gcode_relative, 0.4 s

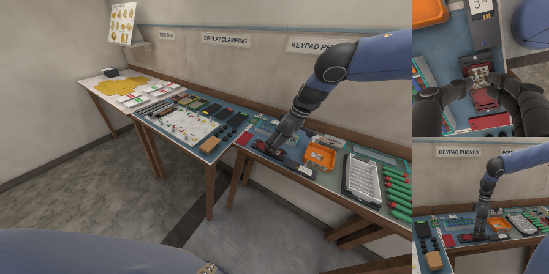R 662 14 37, 1 13 -99, -92 39 4, 25, tips 0 -25 177, 15 23 178, -15 23 178. Camera 128 42 471, 64 41 -65, 53 -85 0

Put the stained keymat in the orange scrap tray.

G91 G1 X0.1 Y0.2 Z-0.8 A0.0 B0.0 C0.0 S8.9
M100 (index) 0.0 -5.3 -0.1
M100 (middle) 0.0 -4.9 0.0
